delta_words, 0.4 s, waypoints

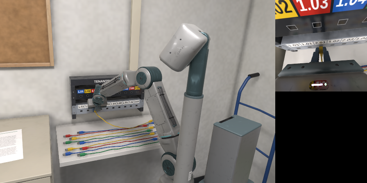R -244 528 1270, -26 71 65, 93 0 36, 13. Base. Camera 660, 2 30 96, 100 -5 0

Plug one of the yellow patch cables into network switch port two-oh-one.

R left 6 up 1 away 12 tipaway 1 tipleft 1 close 13 B500500500
